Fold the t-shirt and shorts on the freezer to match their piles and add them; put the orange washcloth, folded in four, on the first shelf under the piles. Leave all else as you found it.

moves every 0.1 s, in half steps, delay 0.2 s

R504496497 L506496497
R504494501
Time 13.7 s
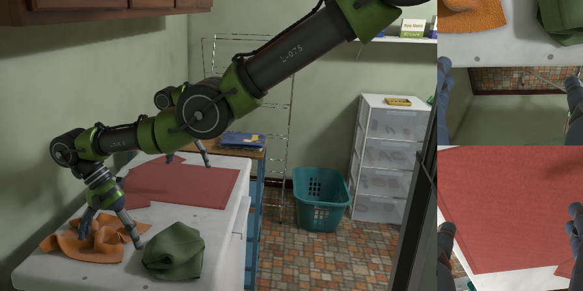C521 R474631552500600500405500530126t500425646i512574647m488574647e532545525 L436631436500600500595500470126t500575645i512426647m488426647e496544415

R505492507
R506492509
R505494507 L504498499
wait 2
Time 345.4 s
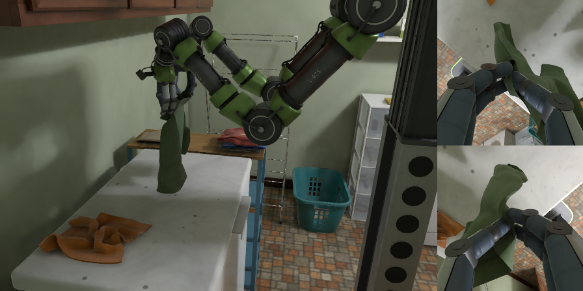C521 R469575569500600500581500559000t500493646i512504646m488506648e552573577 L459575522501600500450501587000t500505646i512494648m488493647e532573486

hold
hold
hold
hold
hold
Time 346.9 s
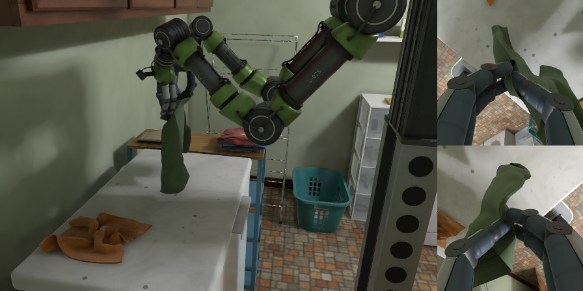C521 R469575569500600500581500559000t500493646i512504646m488506648e552573577 L459575522501600500450501587000t500505646i512494648m488493647e532573486

hold
hold
hold
hold
hold
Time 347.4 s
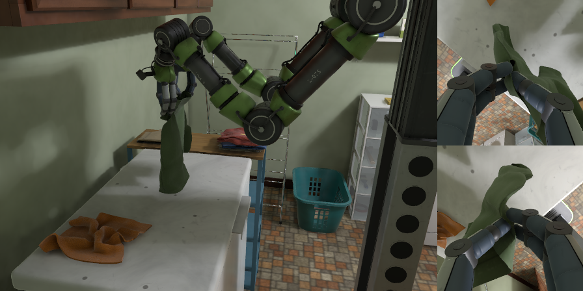C521 R469575569500600500581500559000t500493646i512504646m488506648e552573577 L459575522501600500450501587000t500505646i512494648m488493647e532573486

hold
hold
hold
hold
hold
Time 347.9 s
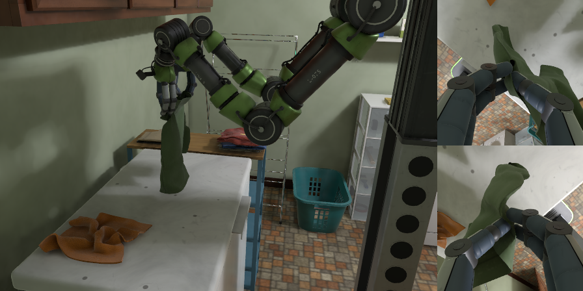C521 R469575569500600500581500559000t500493646i512504646m488506648e552573577 L459575522501600500450501587000t500505646i512494648m488493647e532573486

hold
hold
hold
hold
hold
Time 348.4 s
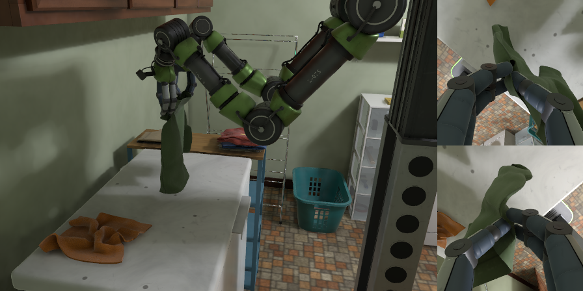C521 R469575569500600500581500559000t500493646i512504646m488506648e552573577 L459575522501600500450501587000t500505646i512494648m488493647e532573486

hold
hold
hold
hold
hold
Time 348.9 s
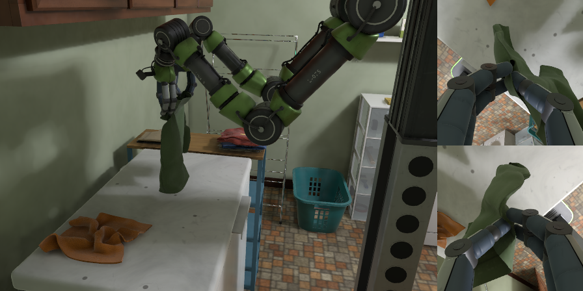C521 R469575569500600500581500559000t500493646i512504646m488506648e552573577 L459575522501600500450501587000t500505646i512494648m488493647e532573486

hold
hold
hold
hold
hold
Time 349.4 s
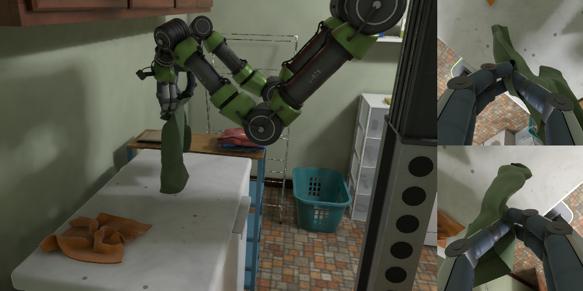C521 R469575569500600500581500559000t500493646i512504646m488506648e552573577 L459575522501600500450501587000t500505646i512494648m488493647e532573486

hold
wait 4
R502498502 L502498498
R503498506 L501498494
R506498509 L500498490
R506498511 L500498488
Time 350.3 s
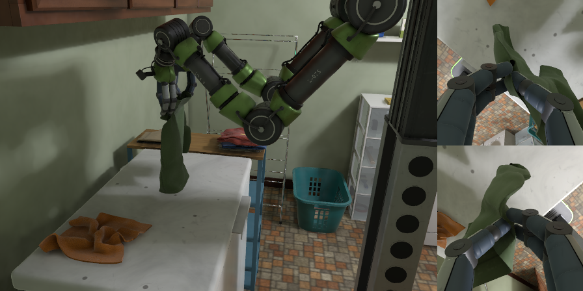C521 R469575569500600500581500559000t500493646i512504646m488506648e552573577 L459575522501600500450501587000t500505646i512494648m488493647e532573486

R506498513 L500498488
R506498513 L500498488500500502500
R506500513 L500498488
R502498500 L502498500500500500500
hold
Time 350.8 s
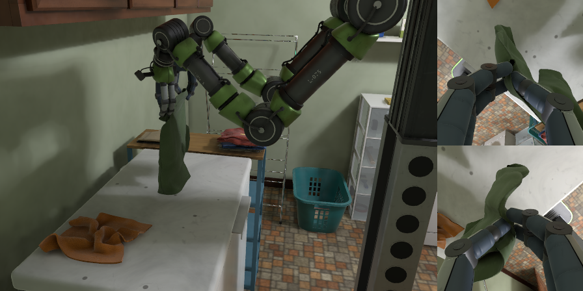C521 R470575572500600500581500559000t500493646i512504646m488506648e553573579 L459575520500600500450500587000t500506646i512494648m488494647e532574485

hold
hold
hold
hold
hold
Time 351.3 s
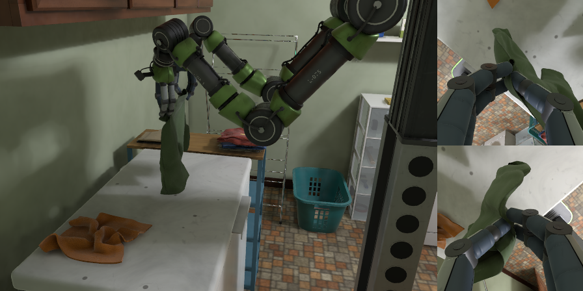C521 R470575571500600500581500559000t500493646i512504646m488506648e552573578 L459575520501600500450500587000t500505646i512494648m488493647e532573485

hold
hold
hold
hold
hold
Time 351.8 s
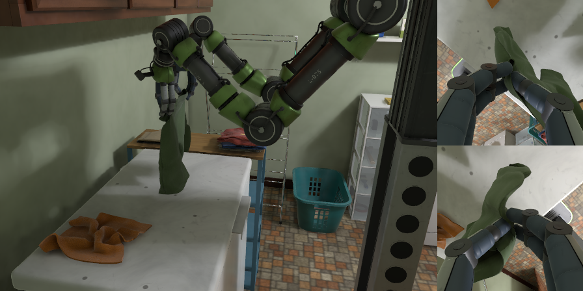C521 R470575571500600500581500559000t500493646i512504646m488506648e552573578 L459575520501600500450500587000t500505646i512494648m488493647e532573485

hold
hold
hold
hold
hold
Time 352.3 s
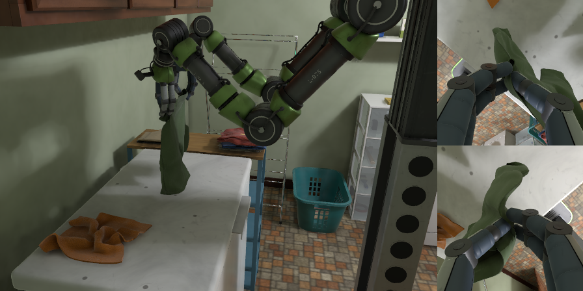C521 R470575571500600500581500559000t500493646i512504646m488506648e552573578 L459575520501600500450500587000t500505646i512494648m488493647e532573485

hold
hold
hold
hold
hold
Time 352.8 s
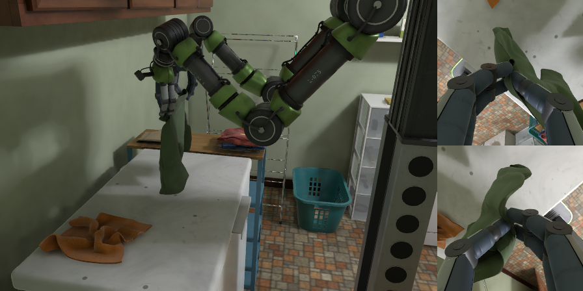C521 R470575571500600500581500559000t500493646i512504646m488506648e552573578 L459575520501600500450500587000t500505646i512494648m488493647e532573485

hold
hold
hold
hold
hold
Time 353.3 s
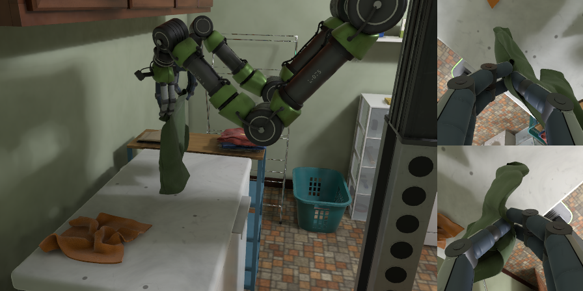C521 R470575571500600500581500559000t500493646i512504646m488506648e552573578 L459575520501600500450500587000t500505646i512494648m488493647e532573485

hold
hold
hold
hold
hold
hold
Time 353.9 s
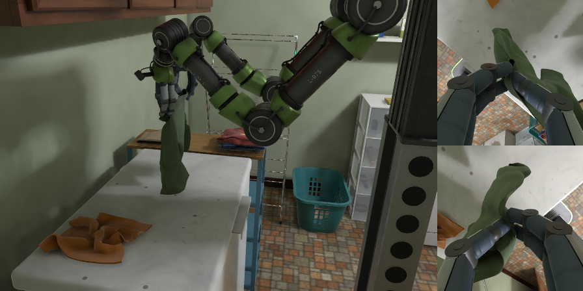C521 R470575571500600500581500559000t500493646i512504646m488506648e552573578 L459575520501600500450500587000t500505646i512494648m488493647e532573485

R490498504501502504500 L488498504501500506500
R473500510501504508500 L473498508502498512500
R450500516503508516500 L450496516505496517500
R433500521504510522500 L433498523506494523500
R423498525504510528500 L423496527508494527500
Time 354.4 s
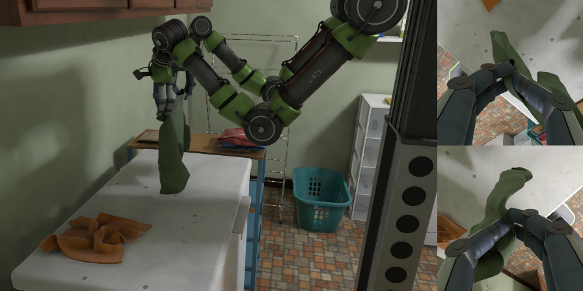C521 R465575572496600501582503557000t500493646i512504646m488506648e551572579 L454575521495600501449497586000t500505646i512494648m488493647e531573485

R419500527506510527500 L421500527506494527500
R419502525504510528500 L421500525506494527500
R421506523504508528500 L421504523506494527500
R422512521504506528500 L420512521508496527500
R422518519506502527500 L422520519506498527500
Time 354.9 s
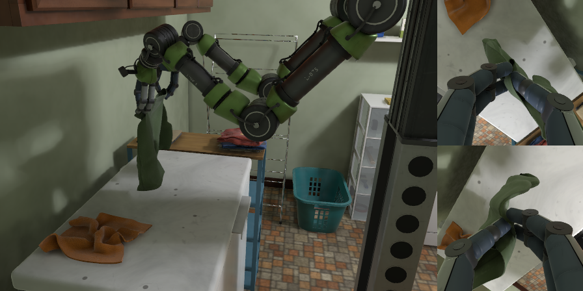C521 R447576578477597505584517551000t500493646i512504646m488506648e549570580 L436576527476597505447483583000t500505646i512494648m488493647e529570487

R422524517506502525500 L422526517506500527500
R428528516506500523500 L427528514506500525500
R463544508 L461544506504500513500
R502560500501500504500 L502560500501500504500
R535572492499500496500 L535572492499500494500
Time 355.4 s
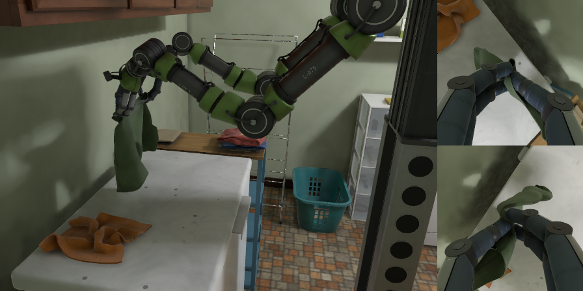C521 R430583582461592509581529551000t500493646i512504646m488506648e547568580 L419583531460591509451471582000t500505646i512494648m488493647e527569487

R549572488499500492500 L549572490499500492500
R557568487498500490500 L555566487498500490500
R559564486496500488500 L559566486498500488500
R561564486496500488500 L561562486496500488500
R561562486496500488500 L563564486496500487500
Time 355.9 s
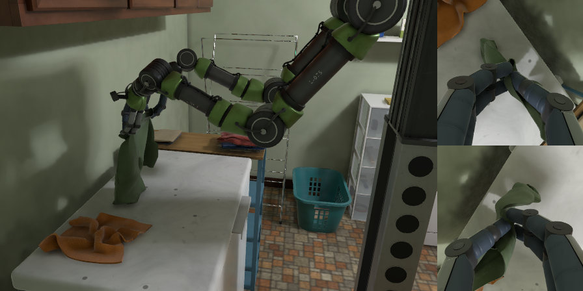C521 R440597579467594508582525551000t500493646i512504646m488506648e556575579 L429597529465594508449474582000t500505646i512494648m488493647e536576485

R563562486498500486500 L563562486496500487500
R565562485498500486500 L565562485498500486500
R565562485498500486500 L565560485498500488500
R565562485498500488500 L565560485498500488500
R565558487498500486500 L565558485498500486500
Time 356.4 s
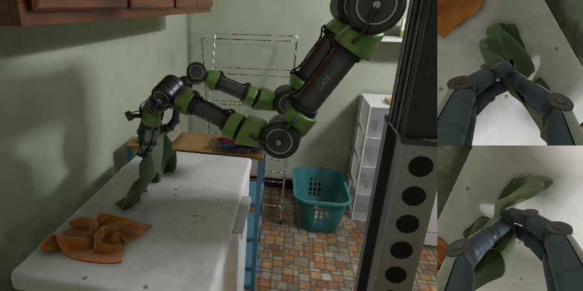C521 R453611576476597505585518550000t500493646i512504646m488506648e566581578 L442611526475597505447481583000t500505646i512494648m488493647e546582482

R567558487498500486500 L566556485497500484500
R566556485495500485500 L568554485495500485500
R568554485495500485500 L570554485495500485500
R570552485495500485500 L570554485495500485500
R570552485497500484500 L568554485497500484500
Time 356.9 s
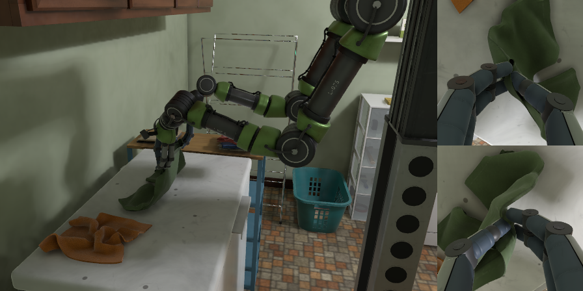C521 R467624573486599503586511550000t500493646i512504646m488506648e576586577 L457624523485599503445489583000t500505646i512494648m488493647e555587479

R570554485497500484500 L568554485497500484500
R568552485497500484500 L570554485497500484500
R570552485498500486500 L570552485498500486500
R572550484498500490500 L572548484498500490500
R576546484499500494500 L574546484499500494500
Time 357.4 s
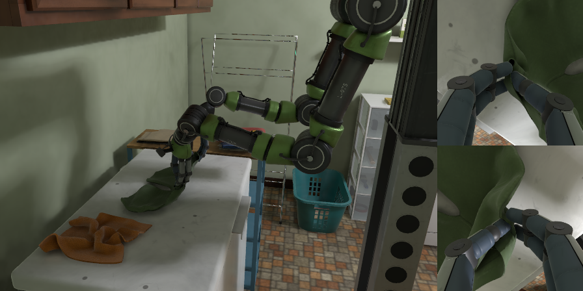C521 R484637570498600501587501550000t500493646i512504646m488506648e586589576 L473637519498600501445498583000t500505646i512494648m488493647e565590476

R578544483 L578542481
R580542483 L580542481
R576540484 L578540481
R566534485 L566534485
R549526490 L551526490
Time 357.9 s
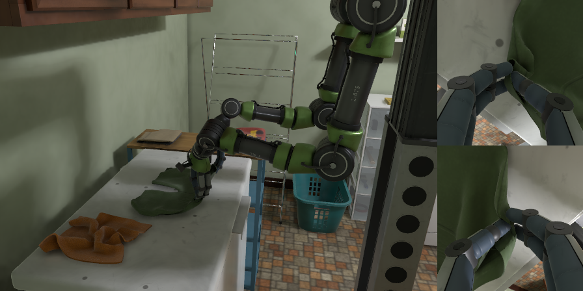C521 R499646566500600501587500550000t500493646i512504646m488506648e601592576 L488646516499600501444499583000t500505646i512494648m488493647e580592470

R529516493 L529514493
hold
hold
hold
hold
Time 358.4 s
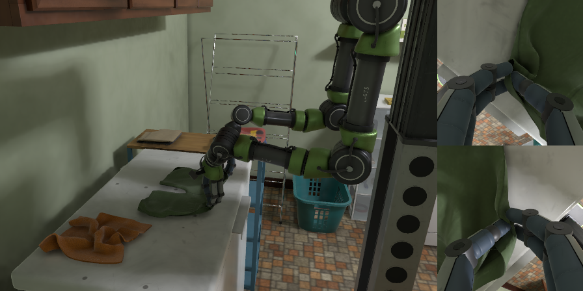C521 R506650565500600500587500550000t500493646i512504646m488506648e607592576 L495650515499600501445499583000t500505646i512494648m488493647e586592468

hold
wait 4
R504502499 L502504500
R506506499 L504508499
R508512499 L506514499
R508516499498500500500 L508518499
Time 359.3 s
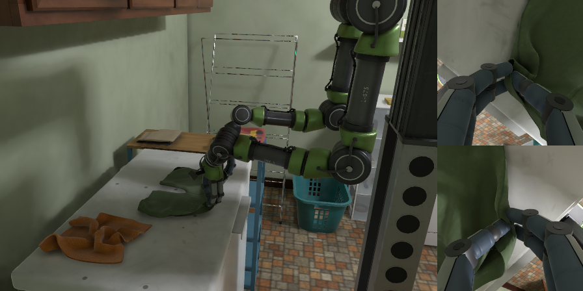C521 R506650565500600500587500550000t500493646i512504646m488506648e608592576 L495650515499600501444499583000t500505646i512494648m488493647e586592468

R506516499 L508518499498500498500
R504512499 L506514499
R504508499
hold
R502500500
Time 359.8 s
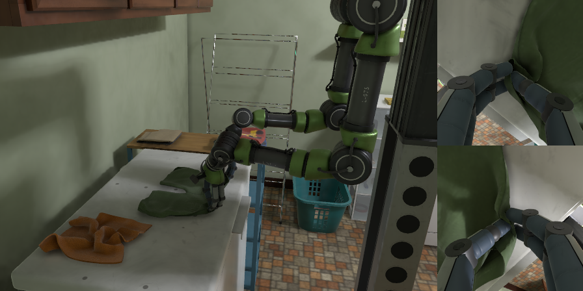C521 R507653565500600500587500550000t500493646i512504646m488506648e608592576 L496653515500600500444500583000t500505646i512494648m488493647e586592468

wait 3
Rt500523487i500484492m500481490 Lt500477487i500518491m500518491
Rt500513492i500493495m500490494 Lt500487492i500510494m500510494
Rt500495498i500509499m500507498 Lt500506498i500493498m500494498
Rt500484499i500518500m500518499 Lt500519499i500482499m500483499
Rt500479501i500522501m500520500 Lt500522500i500480500m500480500
Rm500516500 Lt500518501
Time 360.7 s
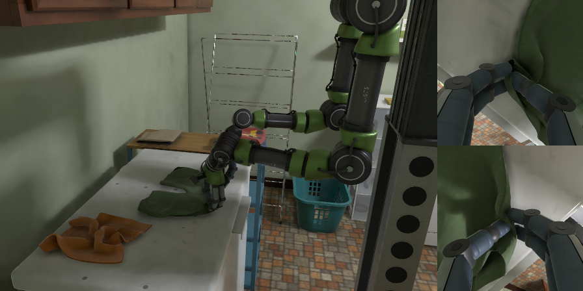C521 R507654565500600500587500550005t500489644i512510645m488511646e608592576 L496654515500600499444501583004t500511644i512489646m488489646e586592468

Rt500492501i500508501m500507500 Lt500508500i500493500m500493500
Rt500498500 Lt500502500m500498500
hold
hold
Ri500499500
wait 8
R502496500 L509498492
R504490501 L520498485
R504482501 L532498473502500502500
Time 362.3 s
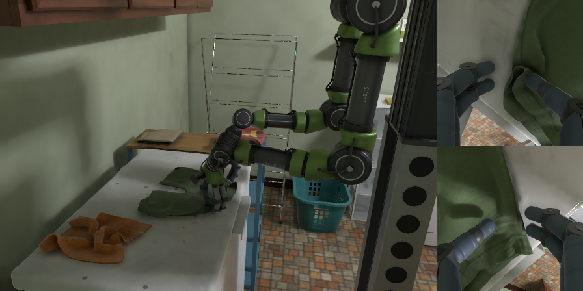C521 R507654565500600500587500550035t500473645i512525647m488526646e608592576 L496654515500600499444501583036t500527645i512474646m488474646e586592468

R507476503 L541498465
R509462505 L546494460
R509450507502498500500 L544486460
R510444513502494500500 L534474462500502500500
R511446516500490500500 L523464466500506500500
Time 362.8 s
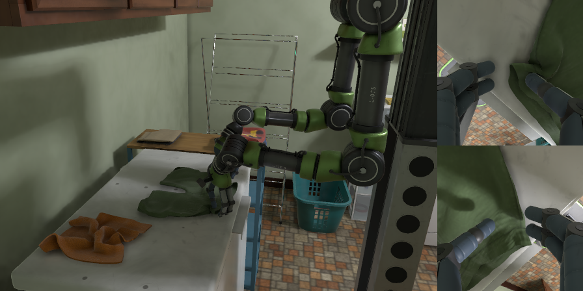C521 R508649565500600500587500550035t500473645i512525647m488526646e610592576 L503653508499600501444499583036t500527645i512474646m488474646e596592465

R512450522500484500500 L513456468500510498500
R512454524500480500500 L507448468500512498500
R510456527500478500500 L503444467498514500500
R510456527500478500500 L501444467498514500500
R512456526500476500500 L499446466500516500500
